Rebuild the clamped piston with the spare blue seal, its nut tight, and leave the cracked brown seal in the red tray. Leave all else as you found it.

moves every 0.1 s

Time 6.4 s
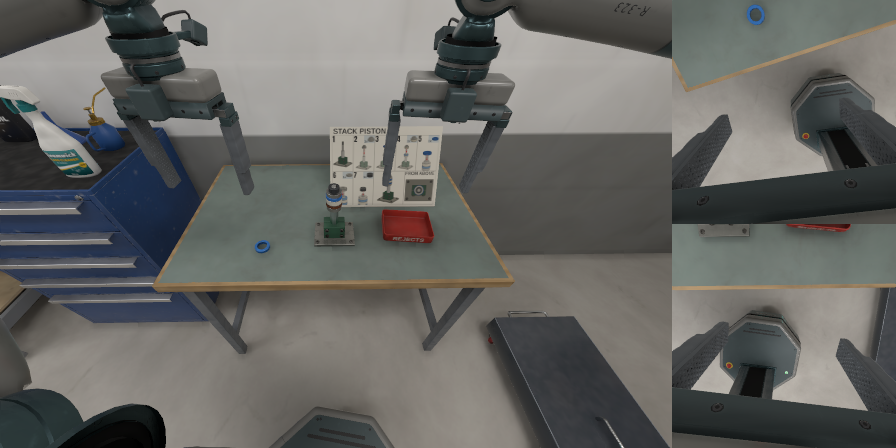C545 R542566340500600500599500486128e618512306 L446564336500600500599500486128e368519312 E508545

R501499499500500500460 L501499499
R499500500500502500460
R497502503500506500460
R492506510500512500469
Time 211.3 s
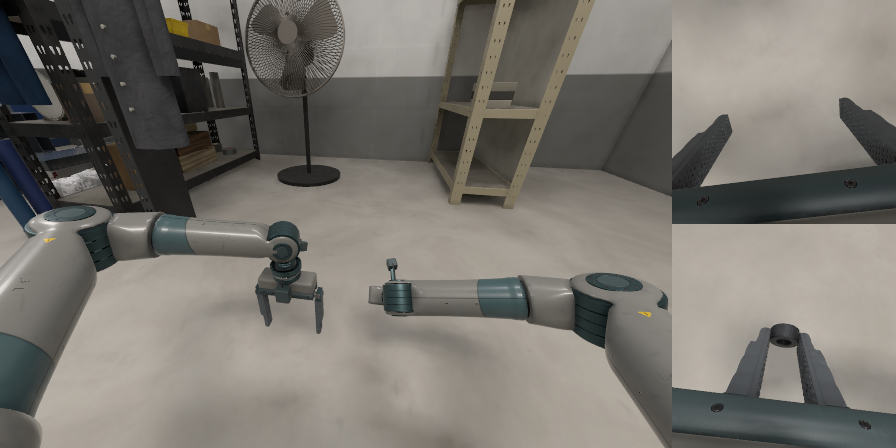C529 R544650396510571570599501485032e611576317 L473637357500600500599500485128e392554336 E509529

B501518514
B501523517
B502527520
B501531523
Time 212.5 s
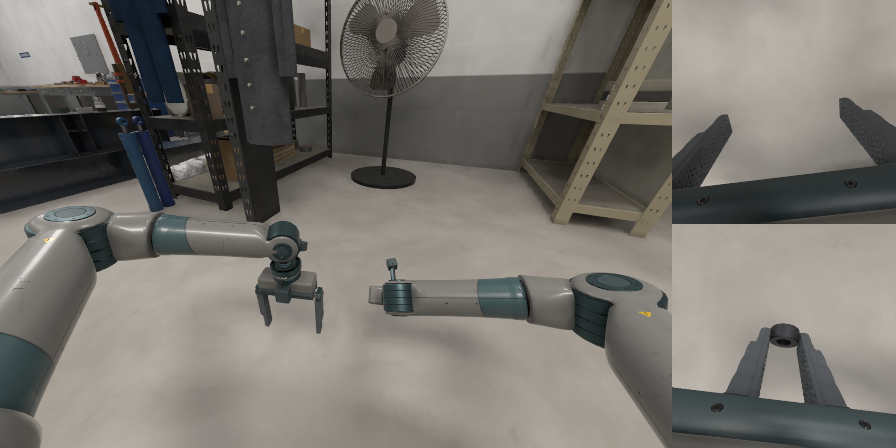C529 R544650396510571570599500485032e611575317 L473637357500600500599500485128e392554336 E509529

B501564548
B501567550
B501569552
B501571553
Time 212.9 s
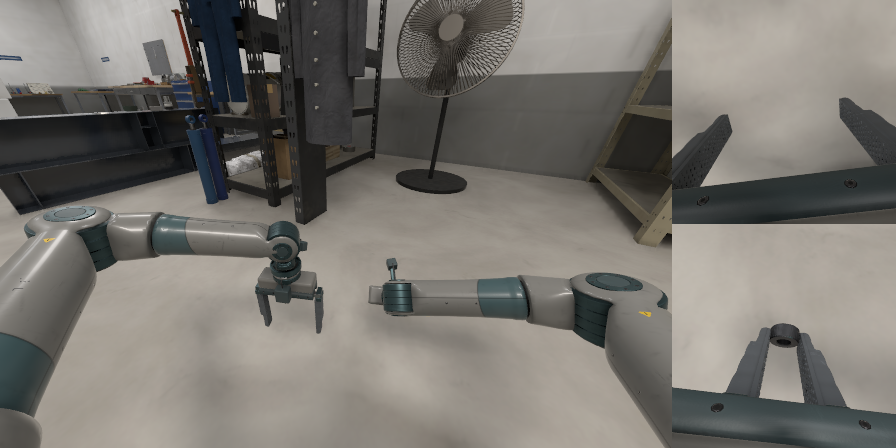C529 R544650396510571570599500485032e611575317 L473637357500600500599500485128e392554336 E509529

B500573555
B501575556
B501576557
B501578558
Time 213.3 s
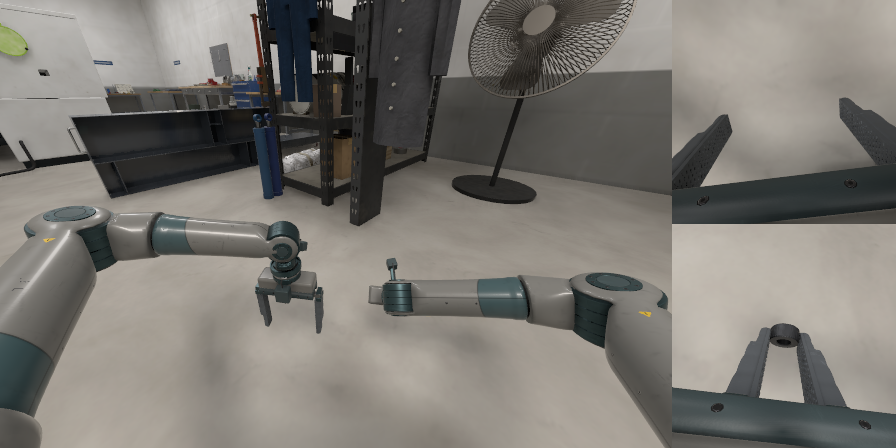C529 R544650396510571570599500485032e611575317 L473637357500600500599500485128e392554335 E509529

B500579559
B500580559
R500498500501500500500 B501580560
B501580560
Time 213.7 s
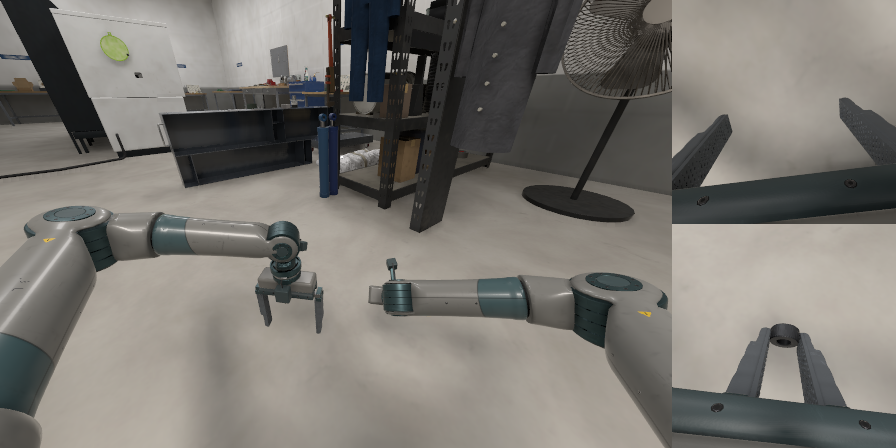C529 R544650396510571570599500485032e611575317 L473637357500600500599500485128e392554336 E509529

B501580560
B500580560
R500499499 B500580560
B501579559
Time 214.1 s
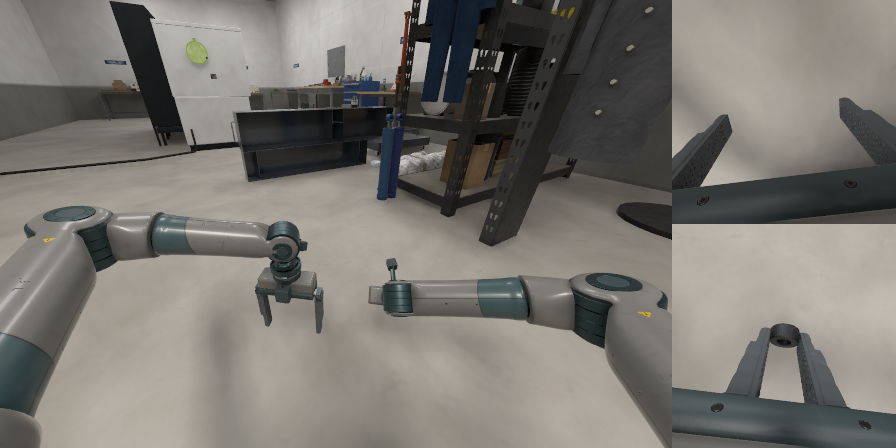C529 R544650396510571570599500485032e611576317 L473637357500600500599500485128e392554336 E509529

B501578558
B501576557
B501575556
B501573555
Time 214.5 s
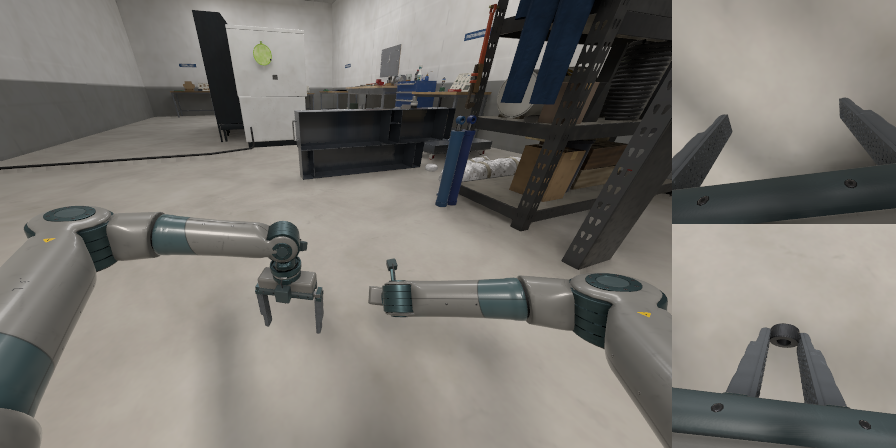C529 R544650396511571570599500485032e611576317 L473637357500600500599500485128e392554336 E509529

B501571553
B501569551
B501566549
B501564548
